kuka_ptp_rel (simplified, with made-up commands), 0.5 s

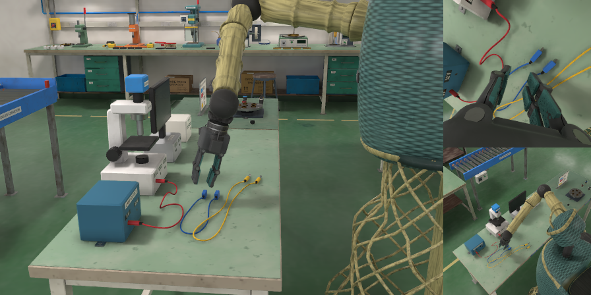R joints 101 15 55 113 -113 -52 172, 627 110 89, 25 14 -96, -87 -41 -29, 35. Torso joints 754. Base. Camera 264 1352 598, 23 -92 -31, -97 -24 -1

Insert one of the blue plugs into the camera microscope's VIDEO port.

PTP_REL {A1 -19.24, A2 11.11, A3 19.78, A4 3.07, A5 -9.12, A6 -18.57, A7 -0.36}
SET_torso({t1 -0.8})
